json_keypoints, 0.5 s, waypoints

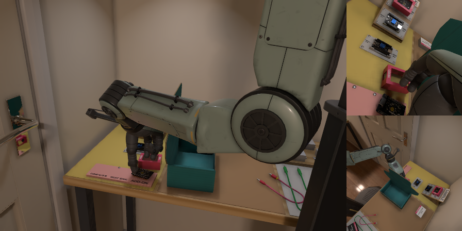R 299 -343 62, 0 0 -100, -47 -88 0, 64, tips 19 14 149, 30 98 150, 8 98 150, -14 48 80. Base. Camera 241 318 472, -4 -93 -37, -100 3 4
{"arm": {"points": [299.0, -342.9, 181.6, 318.6, -305.6, 61.5, 279.2, -380.3, 61.6], "thumb": [19.4, 14.2, 148.8], "index": [30.3, 97.7, 149.9], "middle": [8.0, 97.8, 149.9], "ring": [-13.5, 48.3, 79.9]}, "base": [0.0, 0.0, 0.000]}

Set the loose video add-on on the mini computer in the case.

{"arm": {"points": [298.9, -343.0, 170.6, 312.2, -317.6, 50.6, 285.4, -368.4, 50.7], "thumb": [19.4, 30.1, 148.8], "index": [30.3, 86.6, 150.0], "middle": [8.0, 86.3, 149.9], "ring": [-13.5, 48.3, 80.3]}, "base": [0.1, 0.0, 0.001]}
